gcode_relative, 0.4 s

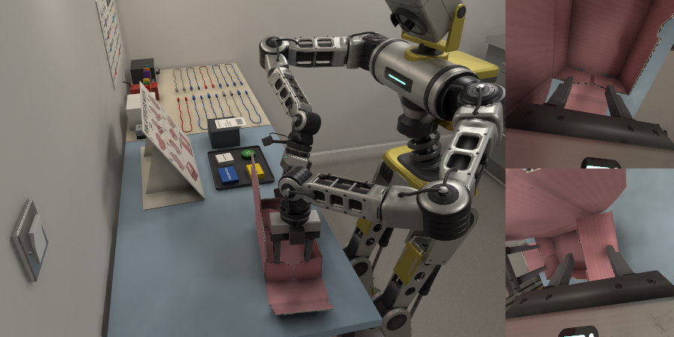R 416 2 116, 40 25 -88, -18 -92 -34, 60. L 461 191 78, 3 -1 -100, -98 19 -3, 61. Base. Camera 744 890 789, -23 -82 -52, -96 29 -3

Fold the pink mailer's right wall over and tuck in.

T1 G91 G1 X12.2 Y33.6 Z-11.1 A-1.0 B-2.4 C-0.8 S45.4
T2 G91 G1 X0.0 Y0.0 Z0.0 A0.0 B0.0 C0.0 S61.6
